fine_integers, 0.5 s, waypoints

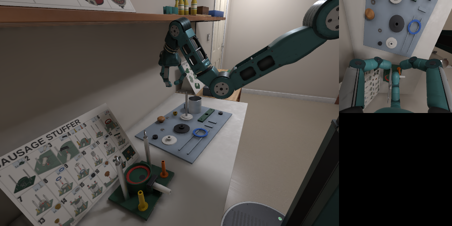R 571 30 1166, -3 0 -100, -93 38 3, 22, tips 0 -19 137, 17 10 136, -17 10 136. Base. Camera 238 673 1414, 42 -77 -47, -89 -46 -5
57149,2953,116637,17362,-25865,-202,2209,0,-1895,13651,1669,964,13622,-1715,990,13620,0,0,0

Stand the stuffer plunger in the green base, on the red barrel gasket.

58920,-16258,111519,12046,-28879,-120,2257,0,-1841,13597,1677,968,13615,-1713,1016,13614,3,0,-1
